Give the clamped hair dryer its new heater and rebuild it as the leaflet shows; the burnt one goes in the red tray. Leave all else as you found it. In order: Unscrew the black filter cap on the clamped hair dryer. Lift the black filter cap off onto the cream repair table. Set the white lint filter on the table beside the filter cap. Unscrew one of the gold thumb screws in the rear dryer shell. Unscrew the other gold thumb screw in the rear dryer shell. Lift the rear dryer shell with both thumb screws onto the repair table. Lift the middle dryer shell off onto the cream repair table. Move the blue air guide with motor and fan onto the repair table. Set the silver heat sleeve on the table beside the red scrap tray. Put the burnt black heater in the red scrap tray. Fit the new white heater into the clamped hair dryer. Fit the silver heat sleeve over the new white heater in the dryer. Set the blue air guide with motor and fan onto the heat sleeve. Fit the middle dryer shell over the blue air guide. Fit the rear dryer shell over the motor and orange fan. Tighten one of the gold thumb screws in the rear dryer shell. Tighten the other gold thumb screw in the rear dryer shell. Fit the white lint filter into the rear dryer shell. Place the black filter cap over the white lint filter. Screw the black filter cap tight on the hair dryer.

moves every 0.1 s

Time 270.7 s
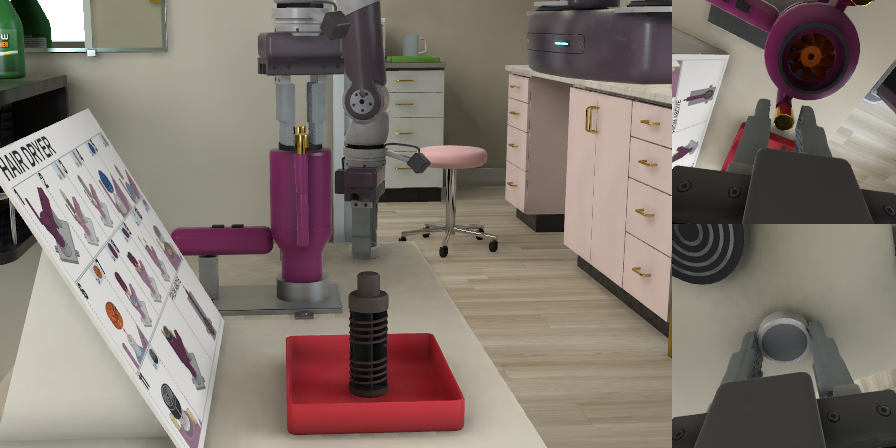C511 R512587635499600500519500598045e515460634 L490536557500600500591500542026e535427544

L501499500501447500500
L501499500501448500500
L502499499500448500500
L502499499500447500500
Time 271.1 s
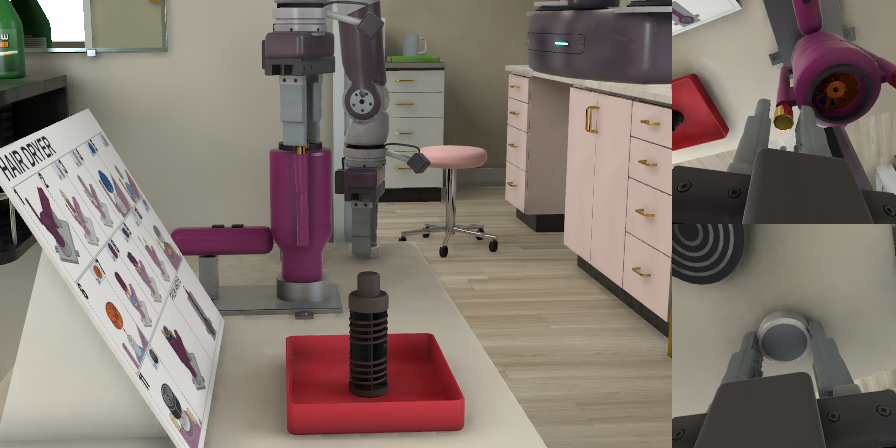C511 R512587635499600500519500598045e515460634 L490536557500600500542500591026e535427544

L501499499500447500500
L501499499500448500500
L501500500500448500500
L501500500500448500500
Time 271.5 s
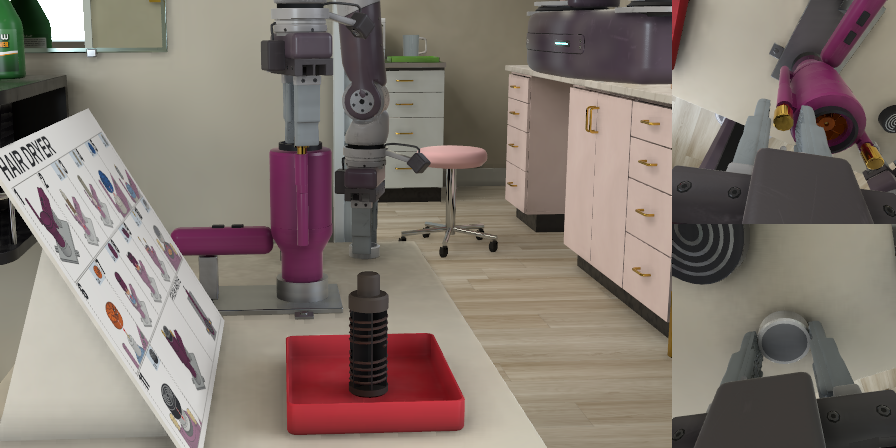C511 R512587635499600500519500598045e515460634 L490537557501600499454501589026e535427544

L501499499501447501500
L501499499501447501500
L501499499500447500500
L501499499500447500500
